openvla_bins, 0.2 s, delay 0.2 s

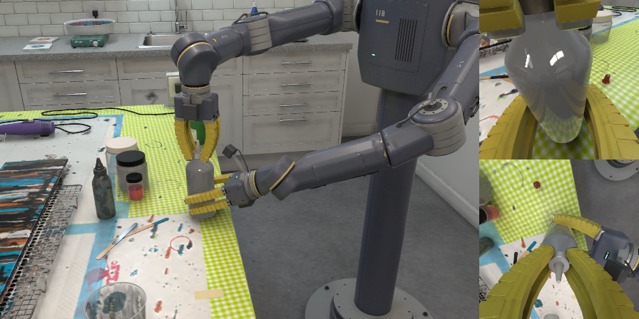R -97 -7 1089, 0 91 42, 97 10 -22, 16. L -107 94 1141, -87 22 44, 33 -40 85, 64. Camera 610, -1 -91 -42

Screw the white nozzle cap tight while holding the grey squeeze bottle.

128 128 128 128 129 128 67 128 128 128 128 128 128 178
